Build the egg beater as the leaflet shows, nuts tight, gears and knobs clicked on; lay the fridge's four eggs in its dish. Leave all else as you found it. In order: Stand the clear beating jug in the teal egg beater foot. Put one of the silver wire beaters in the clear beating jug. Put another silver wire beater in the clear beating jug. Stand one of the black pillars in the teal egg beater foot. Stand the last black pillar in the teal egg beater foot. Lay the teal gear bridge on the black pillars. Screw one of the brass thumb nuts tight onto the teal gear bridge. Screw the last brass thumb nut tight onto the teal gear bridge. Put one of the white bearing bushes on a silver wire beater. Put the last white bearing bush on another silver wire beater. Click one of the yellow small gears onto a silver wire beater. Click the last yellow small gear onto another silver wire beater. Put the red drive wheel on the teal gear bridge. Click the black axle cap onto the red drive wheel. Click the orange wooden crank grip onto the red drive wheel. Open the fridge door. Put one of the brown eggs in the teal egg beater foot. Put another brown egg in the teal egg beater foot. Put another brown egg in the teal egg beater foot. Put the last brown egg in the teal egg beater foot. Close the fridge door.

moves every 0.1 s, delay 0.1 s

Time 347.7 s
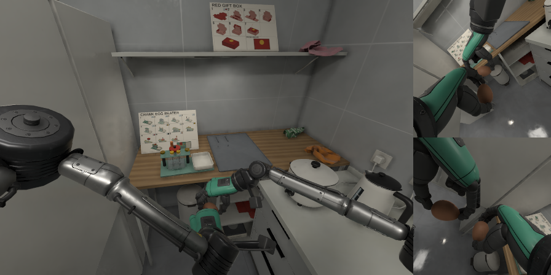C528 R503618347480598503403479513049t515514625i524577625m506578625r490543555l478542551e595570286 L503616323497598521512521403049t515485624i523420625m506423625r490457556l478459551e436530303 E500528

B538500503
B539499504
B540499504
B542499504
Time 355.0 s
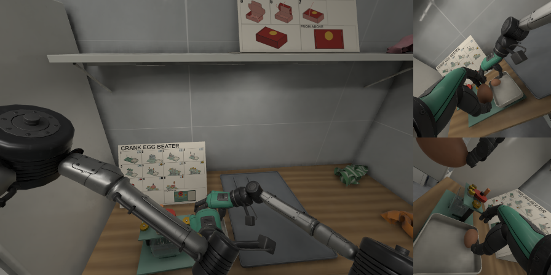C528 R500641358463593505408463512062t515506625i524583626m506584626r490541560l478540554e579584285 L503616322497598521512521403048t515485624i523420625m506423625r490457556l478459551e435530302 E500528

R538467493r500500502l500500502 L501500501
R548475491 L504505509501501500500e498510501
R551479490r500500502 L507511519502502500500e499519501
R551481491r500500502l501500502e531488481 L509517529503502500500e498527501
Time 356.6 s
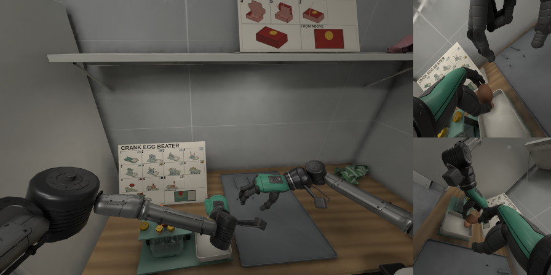C528 R539616350463593505408463512059t515510625i524583626m506584626r490540566l479539559e609570271 L512633352499595530504530405048t515485624i523420625m506423625r490457556l478459551e438557301 E500528

L499513501
L499527502
R500500500 L499536501
L500535502e507527491
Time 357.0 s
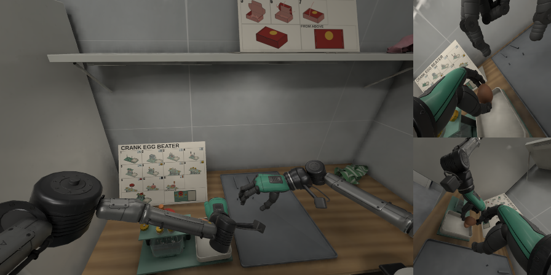C528 R539616351463593505408463512059t515510625i524583626m506584626r490540566l479539559e609570271 L512638353499595530504530405048t515485624i523420625m506423625r490457556l478459551e439561300 E500528

L500532501
L499527500
L499520499
L500514499t500491500i500502500m500506499
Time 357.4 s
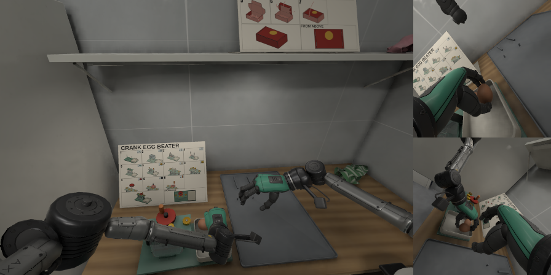C528 R539616351463593505408463512059t515510625i524583626m506584626r490540566l479539559e609570271 L512652353499595530504530405048t515485624i523420625m506423625r490457556l478459551e442570297 E500528

Lt500497500i500501500m500502500
L500502500t500501500i500499500m500499500
Lt500501500i500499500m500499500
Lt500502500i500498500m500499500
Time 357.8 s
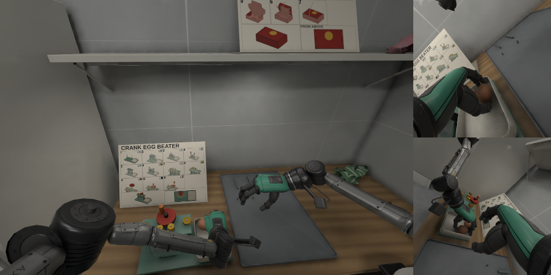C528 R539616351463593505408463512059t515510625i524583626m506584626r490540566l479539559e609570272 L512655353499595531504531405050t515486624i523419626m506422626r490457556l478459551e443572296 E500528

Lt500503500i500498500m500498500
Lt500504500i500496500m500496500
Li500498500m500495500r500501502l500501501
Ll501503503
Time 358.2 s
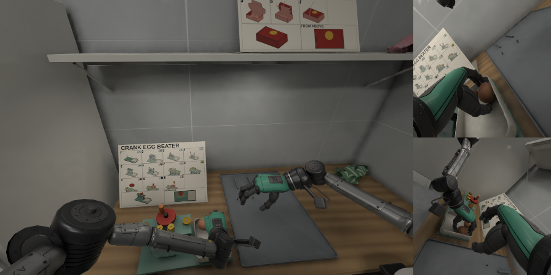C528 R539616350463593505408463512059t515510625i524583626m506584626r490540566l479539559e609570271 L512656353499595530504530405055t515488624i523417626m506420626r490457556l478459551e443573296 E500528

Lr500502506l501502505
Lr500501504
hold
Lr500500502l500499503
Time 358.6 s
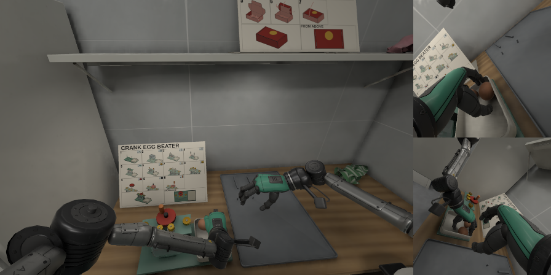C528 R539616351463593505408463512059t515510625i524583626m506584626r490540566l479539559e609570271 L512656353499595530504530405060t515491624i523416626m506416626r490459561l479461555e443572296 E500528

hold
L500498500r500500502l500500503
L500489500r500500502
L500479500r500500502
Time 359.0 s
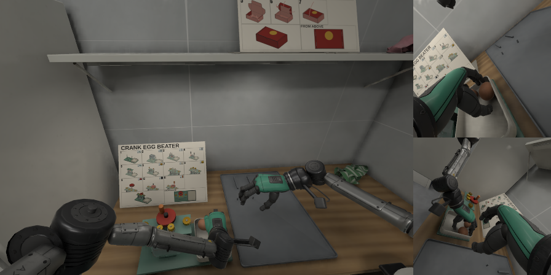C528 R539616351463593505408463512059t515510625i524583626m506584626r490540566l479539559e609570271 L512655353499595530504531405060t515491624i523416626m506416626r490459563l478460558e443572296 E500528

L500470500e491483507
L500465499r500501501e490479508
L500456496e487476508
L500450490e485475507
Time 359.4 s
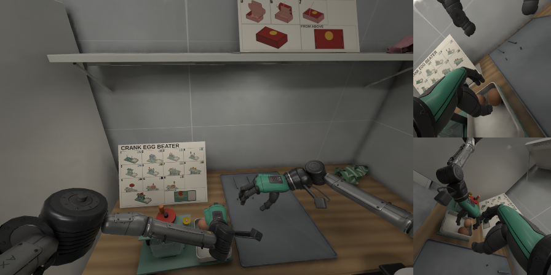C528 R539616351463593505408463512059t515510625i524583626m506584626r490540566l479539559e609570271 L512644353499595531504531405060t515491624i523416626m506416626r490459565l478461559e439566298 E500528

L500452477e486477505
L500459465
L500467460
L500473462
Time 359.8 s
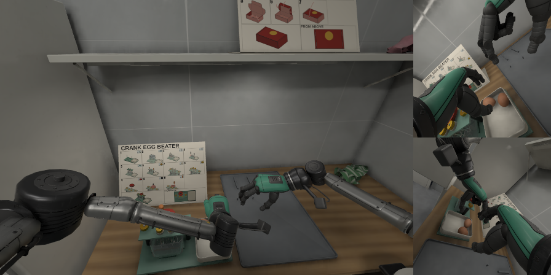C528 R539616351463593505408463512059t515510625i524583626m506584626r490540566l479539559e609570271 L512625344499595531504531405060t515491624i523416626m506415626r490460566l478461559e433557300 E500528

L500480469e498494501
L501486478e500493502
L501493489e501497501
hold
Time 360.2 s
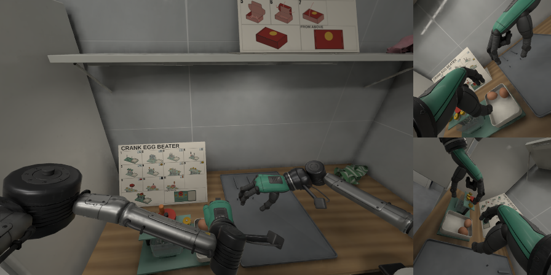C528 R539616351463593505408463512059t515510625i524583626m506584626r490540566l479539559e609570271 L512616332499595531504531405060t515491624i523416626m506415626r490460566l478461559e431554301 E500528

hold
hold
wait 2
L500500499 B499500500
B495500499
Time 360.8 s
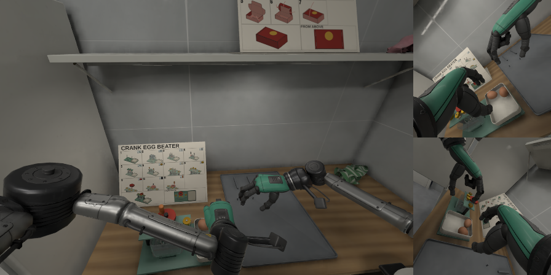C528 R539616351463593505408463512059t515510625i524583626m506584626r490540566l479539559e609570271 L512616331499595530504531405060t515491624i523416626m506415626r490460566l478461559e432555301 E500528

B489500497
B483499495
B477499494
B471499493
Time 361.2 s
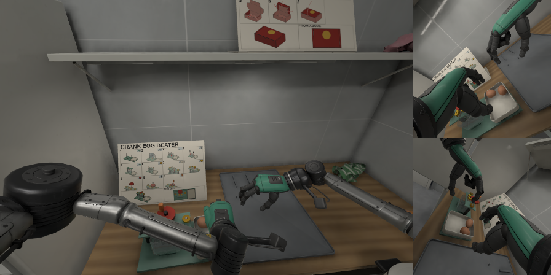C528 R539616350463593504408463512059t515510625i524583626m506584626r490540566l479539559e609570270 L512616330499595530504530405060t515491624i523416626m506415626r490460566l478461559e432555299 E500528

L500499498 B465499491
B461499490
B456499489
B451498487
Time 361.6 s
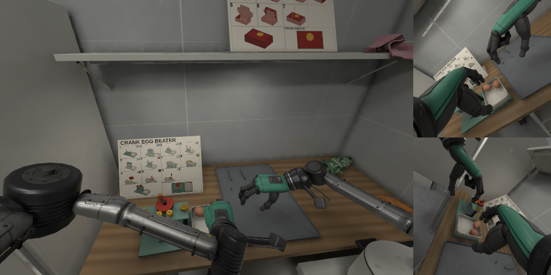C528 R539616350463593505408463512059t515510625i524583626m506584626r490540566l479539559e609570271 L512616331499595530504530405060t515491624i523416626m506415626r490460566l478461559e431555300 E500528

B446498486
B442498485
B439499484
B435498483
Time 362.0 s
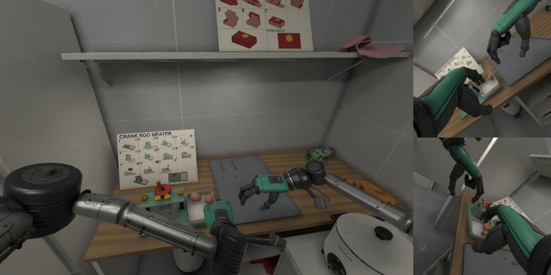C528 R539616350463593504408463512059t515510625i524583626m506584626r490540566l479539559e609570271 L512616331499595530504530405060t515491624i523416626m506415626r490460566l478461559e431555300 E500528

B432498482
B429498482
B427499481
B425499481
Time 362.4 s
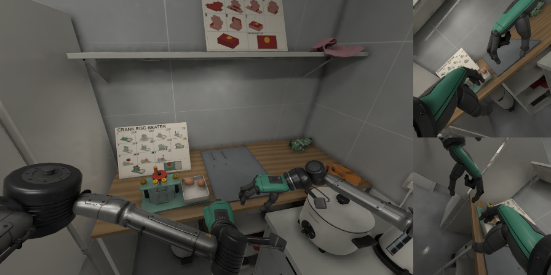C528 R539616350463593505408463512059t515510625i524583626m506584626r490540566l479539559e609570266 L512616331499595530504530405060t515491624i523416626m506415626r490460566l478461559e432555297 E500528

B424498480
B423498480
B423498480
B423499480
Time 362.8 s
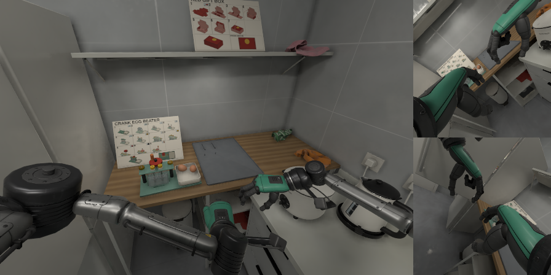C528 R539616351463593505408463512059t515510625i524583626m506584626r490540566l479539559e609570267 L512616331499595530504531405060t515491624i523416626m506415626r490460566l478461559e432555297 E500528

B423498480
B424498480
B425498480
B427499481
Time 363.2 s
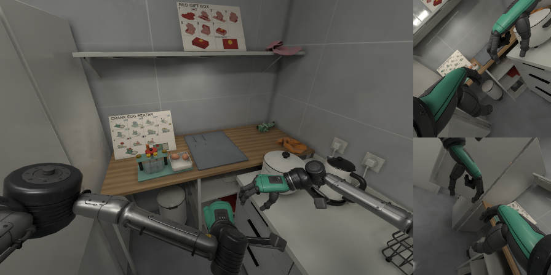C528 R539616351463593505408463512059t515510625i524583626m506584626r490540566l479539559e609570271 L512616331499595530504531405060t515491624i523416626m506415626r490460566l478461559e432555301 E500528

B430498482
B433498483
B436498483
B439499484
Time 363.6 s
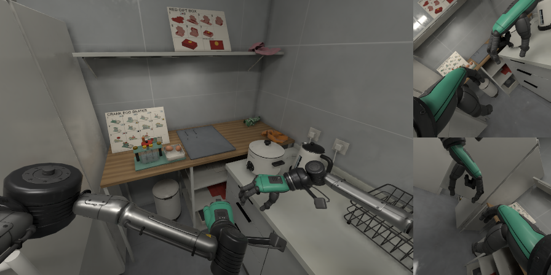C528 R539616351463593505408463512059t515510625i524583626m506584626r490540566l479539559e609570268 L512616331499595531504531405060t515491624i523416626m506415626r490460566l478461559e432555298 E500528

B443499485
B447499486
B452498488
B457498489
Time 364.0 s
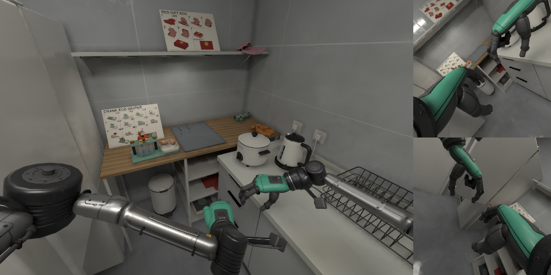C528 R539616351463593505408463512059t515510625i524583626m506584626r490540566l479539559e609570272 L512616331499595531504531405060t515491624i523416626m506415626r490460566l478461559e431555301 E500528

B462499490
B467499491
B472499493
B478499495
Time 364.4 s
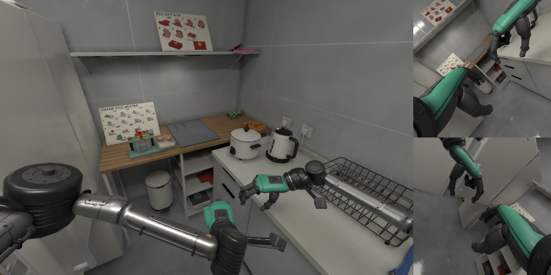C528 R539616351463593505408463512059t515510625i524583626m506584626r490540566l479539559e609570270 L512616331499595531504531405060t515491624i523416626m506415626r490460566l478461559e432555300 E500528

B484500496
B490500497
hold
B499501500
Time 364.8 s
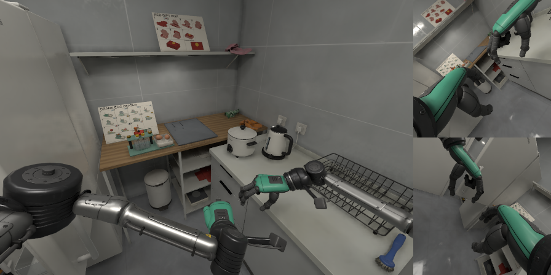C528 R539616351463593505408463512059t515510625i524583626m506584626r490540566l479539559e609570272 L512616331499595531504531405060t515491624i523416626m506415626r490460566l478461559e431555302 E500528

B498504500
B496508499
B494512498
B492516497
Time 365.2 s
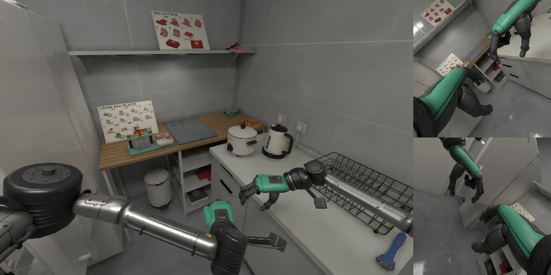C528 R539616350463593504408463512059t515510625i524583626m506584626r490540566l479539559e608570270 L512616330498595530504530405060t515491624i523416626m506415626r490460566l478461559e430555300 E500528

B490519497
B489522497
B487525496
B486529495
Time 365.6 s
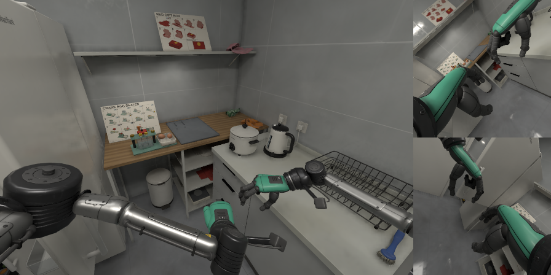C528 R539616351463593505408463512059t515510625i524583626m506584626r490540566l479539559e607570271 L512616331499595531504531405060t515491624i523416626m506415626r490460566l478461559e430555300 E500528

B485532495
B483534495
B481537495
B480539494
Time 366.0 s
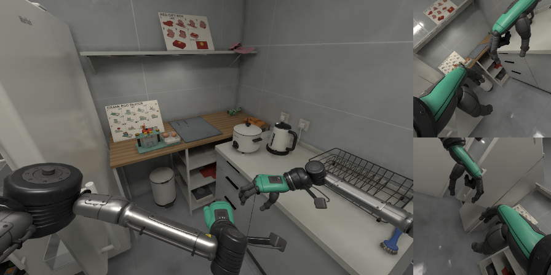C528 R539616350463593505408463512059t515510625i524583626m506584626r490540566l479539559e608570271 L512616331499595530504530405060t515491624i523416626m506415626r490460566l478461559e431555301 E500528

B480542494
B478544493
B477546493
B476547493
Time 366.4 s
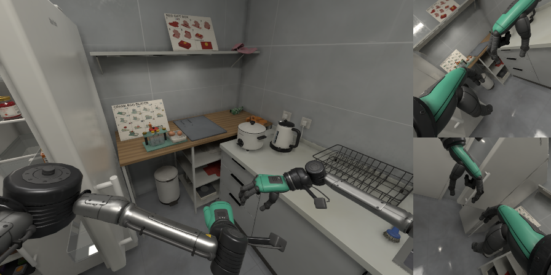C528 R539616351463593505408463512059t515510625i524583626m506584626r490540566l479539559e606570270 L512616331499595530504531405060t515491624i523416626m506415626r490460566l478461559e429555300 E500528

B476548493
B475550492
B475551492
B475552492
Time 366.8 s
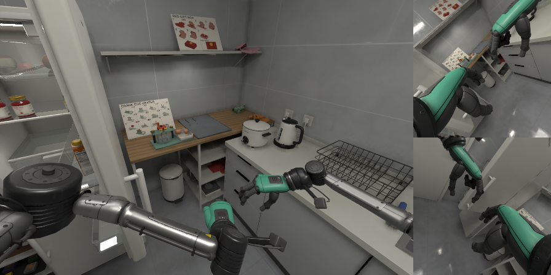C528 R539616351463593505408463512059t515510625i524583626m506584626r490540566l479539559e609570271 L512616331499595530504531405060t515491624i523416626m506415626r490460566l478461559e431555301 E500528

B474552492
B474553492
B474553492
B474552492
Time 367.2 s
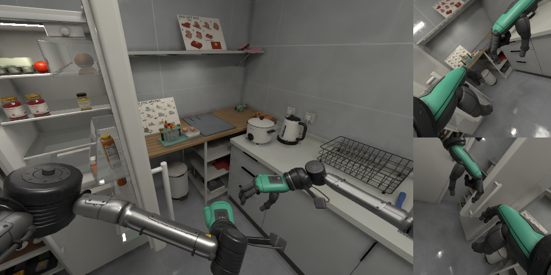C528 R539616350463593505408463512059t515510625i524583626m506584626r490540566l479539559e609570271 L512616331499595530504530405060t515491624i523416626m506415626r490460566l478461559e432555301 E500528

B474552492
B475551493
B475550493
B475549493
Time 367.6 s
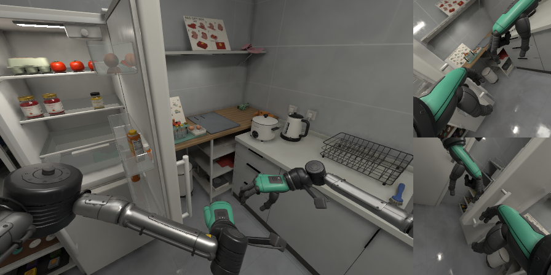C528 R539616351463593505408463512059t515510625i524583626m506584626r490540566l479539559e606570270 L512616331499595531504531405060t515491624i523416626m506415626r490460566l478461559e429555300 E500528

B476548492
B478546493
B478544493
B479542494
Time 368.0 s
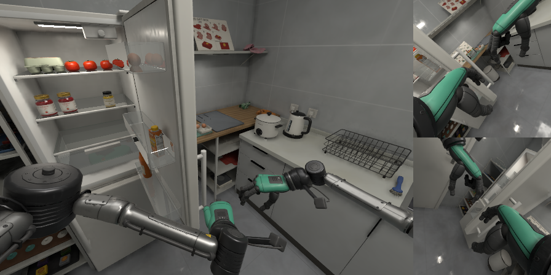C528 R540616351463593505408463512059t515510625i524583626m506584626r490540566l479539559e609570272 L512616331499595531504531405060t515491624i523416626m506415626r490460566l478461559e432555301 E500528

B480540494
B482537494
B483535495
B484532495
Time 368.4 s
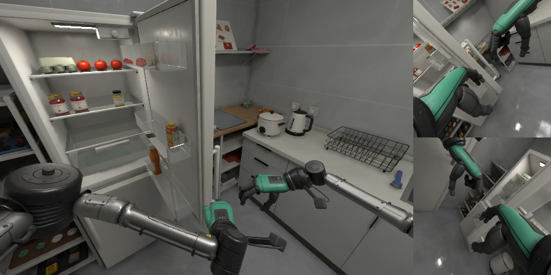C528 R540616351463593505408463512059t515510625i524583626m506584626r490540566l479539559e609570272 L512616331499595531504531405060t515491624i523416626m506415626r490460566l478461559e432555301 E500528

B485529496
B487526496
B489523497
B490520497
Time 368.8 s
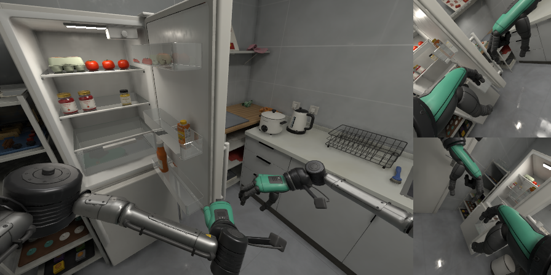C528 R540616351463593505408463512059t515510625i524583626m506584626r490540566l479539559e609570272 L512616331499595531504531405060t515491624i523416626m506415626r490460566l478461559e432555301 E500528

B492516497
B493512498
B495509499
B497506499
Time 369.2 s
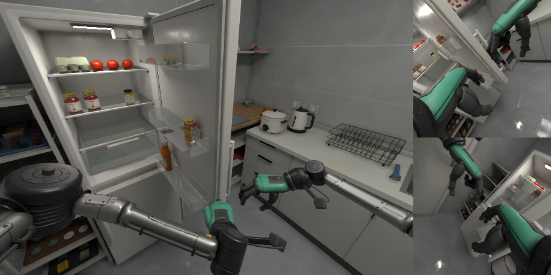C528 R540616351463593505408463512059t515510625i524583626m506584626r490540566l479539559e609570271 L512616331499595531504531405060t515491624i523416626m506415626r490460566l478461559e432555301 E500528

hold
hold
L500498502500501501500
L498489508503506506500
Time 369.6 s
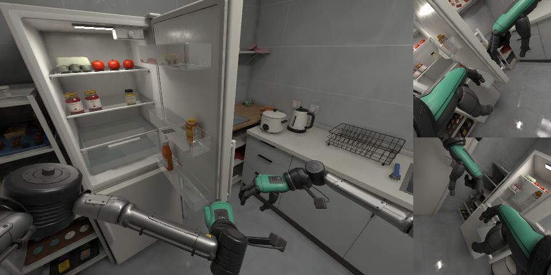C528 R540616351463593505408463512059t515510625i524583626m506584626r490540566l479539559e609570271 L512616331499595531504531405060t515491624i523416626m506415626r490460566l478461559e432555301 E500528

L495478514506513512500
L492469519509518516500
L490465522510519519500e488461501
Re500500500 L488463523511518521500e488459498
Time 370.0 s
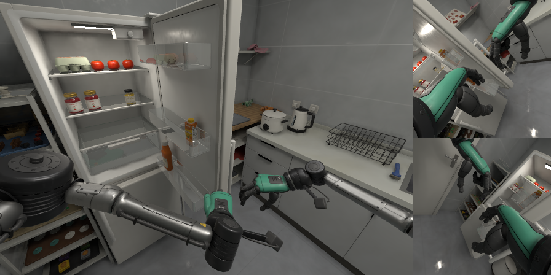C528 R539616351463593505408463512059t515510625i524583626m506584626r490540566l479539559e609570271 L510608336490592538485537408060t515491624i523416626m506415626r490460566l478461559e429547301 E500528

L487462522511517522500e488461495
L485457522512516522500e488461493
R499500499 L483462520512514524500e486464491
R493485498499498501500 L481455520512513524500e488461488
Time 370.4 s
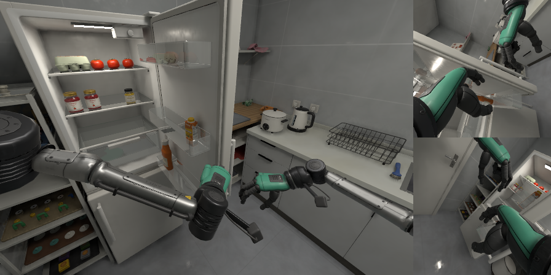C528 R539616350463593504408463512059t515510625i524583626m506584626r490540566l479539559e609570271 L504592346475579556451540423060t515491624i523416626m506415626r490460566l478461559e424530300 E500528

R486476495497495503500 L479459518511511526500t500502500i500498500m500498500
R478458493496492504500 L478455518511509527500
R474447491495491504500t500498500i500503500m500502500 L477454516510508527500e490466482
R472442486494489503500 L475454515509507528500e489464479
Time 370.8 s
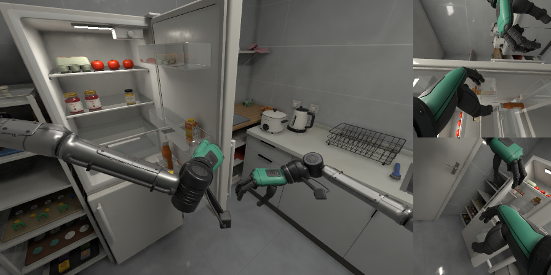C528 R534606349460592499409460508059t515510625i524583626m506584626r490540566l479539559e608568274 L495573355461555573426528439063t515492624i523414626m506414626r490460566l478461559e419515294 E500528

R472441483493488502500 L473452513508505528500e489465476
R473441479494487499500 L472451510505504528500e489467473
R474441477494487496500 L472452507502503528500e489468470
R475441475495488493500 L473454504498502526500e490470469
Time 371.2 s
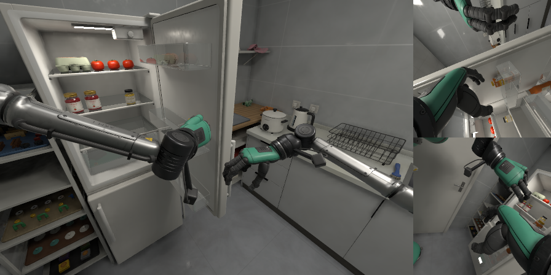C528 R523582341459590484409458496063t515508625i524586626m506586626r490540566l479539559e604562281 L484552361450529582415502447064t515492624i523414626m506414626r490460566l478461559e414501284 E500528

R476441475496490490500 L475459501494502522500
R477440475499492486500e482464522 L478465497490501518500e488487477
R477438476503495483500e479456521 L482471494488501514500e488493482
R478437479507500481500e478450517 L486476490485501509500e491494484
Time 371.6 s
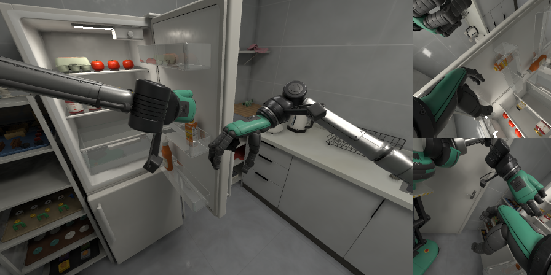C528 R513557330476594475406471484063t515508625i524586626m506586626r490540566l479539559e597550290 L473535361445517582418470451064t515492624i523414626m506414626r490460566l478461559e409492272 E500528

R480435481511505480500e477445513 L489479487484501506500e492497488
R482434483515510481500e478442506 L493481482482501503500e491503494
R483434484518514484500e478440499 L496482479481501501500
R485434484520517488500e481443492 L498480475479502498500
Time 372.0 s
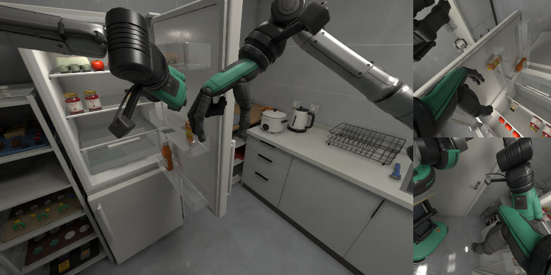C528 R506531323503599490401501488063t515508625i524586626m506586626r490540566l479539559e588528296 L468526356444530577421452461064t515492624i523414626m506414626r490460566l478461559e405491267 E500528

R487434482522518491500e482444486 L501477471478503496500
R488435479523519494500e483446480 L503472465477505493500
R489436476523519497500e485449475 L504466460476506490500
R491438472523517500500e487454471 L503457458476507487500
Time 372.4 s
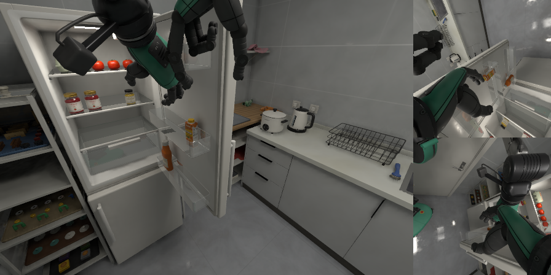C528 R501504316518597517403515516063t515508625i524586626m506586626r490540566l479539559e580504290 L469518344450555567417448481064t515492624i523414626m506414626r490460566l478461559e404490265 E500528

R492442470523516502500 L500449460478509485500
R494453473520513502500 L493444467483510482500
R496465480515510502500 L484441477487509479500e495503497
R498481490508505501500 L471443493494506478500e492504496
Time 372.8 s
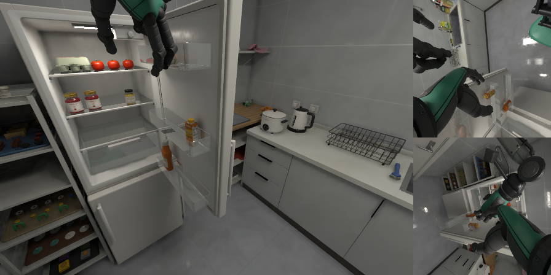C528 R498480306523588542409504542063t515508625i524586626m506586626r490540566l479539559e575487279 L470498327473581552407465507064t515492624i523414626m506414626r490460566l478461559e402490264 E500528

L462450506500503479500e490507497
R499500502500500500500 L462464514503501482500e490508498
R500501502 L470477515503499487500
L483489509502498493500
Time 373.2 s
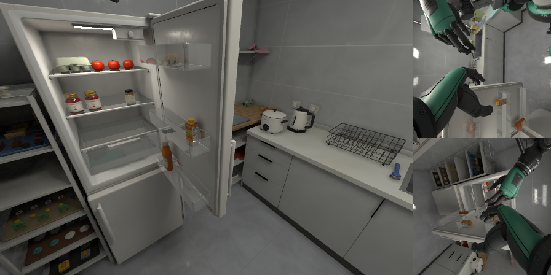C528 R497475303525585547411500546063t515508625i524586626m506586626r490540566l479539559e574484276 L457478326503586551401494515064t515492624i523414626m506414626r490460566l478461559e399493262 E500528

L495496503
hold
L501499499
hold
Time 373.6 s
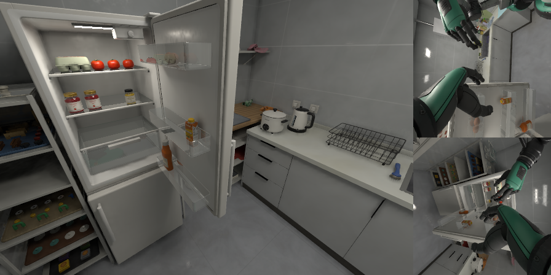C528 R497475303525585547411500546063t515508625i524586626m506586626r490540566l479539559e574484276 L453475329507585552401500513064t515492624i523414626m506414626r490460566l478461559e398494262 E500528

hold
R498500501 L499500501
L499500501
hold
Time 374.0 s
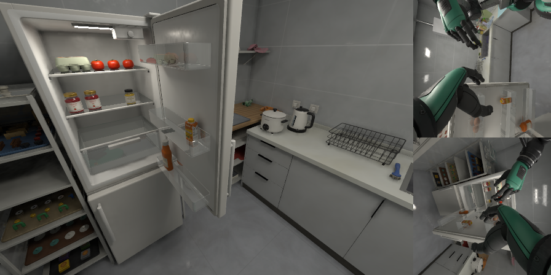C528 R497475303525585547411500546063t515508625i524586626m506586626r490540566l479539559e574484276 L453475328507585552401500513064t515492624i523414626m506414626r490460566l478461559e398494262 E500528

hold
hold
B501501499
B504505497
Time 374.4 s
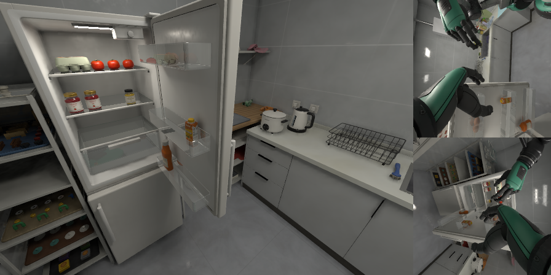C528 R497475303525585547411500546063t515508625i524586626m506586626r490540566l479539559e573484276 L453475329507585552401500513064t515492624i523414626m506414626r490460566l478461559e398494262 E500528

B508510493
B513515490
B518519486
B523524483
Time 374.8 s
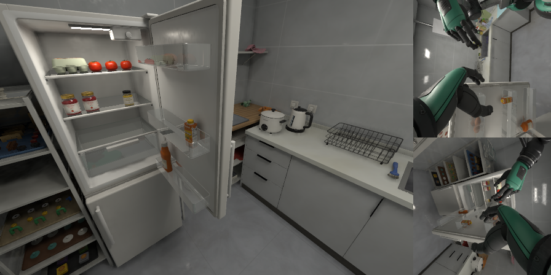C528 R497475303524585547411500546063t515508625i524586626m506586626r490540566l479539559e572484277 L453474329507585553401500513064t515492624i523414626m506414626r490460566l478461559e396494264 E500528

B527528479
B531532477
B534535474
B537539472
